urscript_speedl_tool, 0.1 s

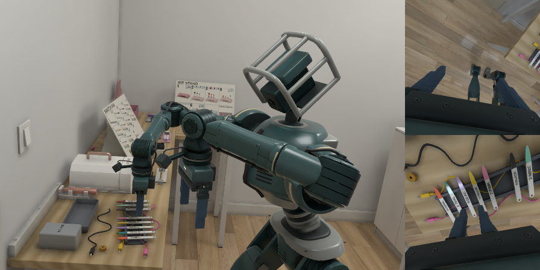R -156 630 1244, 0 100 0, -5 0 100, 24. L 12 434 864, 0 100 0, -32 0 95, 110. Base. Camera 712, 2 28 96, 100 -9 0

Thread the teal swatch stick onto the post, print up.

speedl(in_tool([0.026, -0.138, 0.059, -0.03, 0.03, -0.44]), a=5) # right
rq_move(200) # right
speedl(in_tool([0.000, 0.000, 0.000, 0.00, 0.00, 0.00]), a=5) # left
rq_move(0) # left
set_base([0.000, 0.000, 0.00])
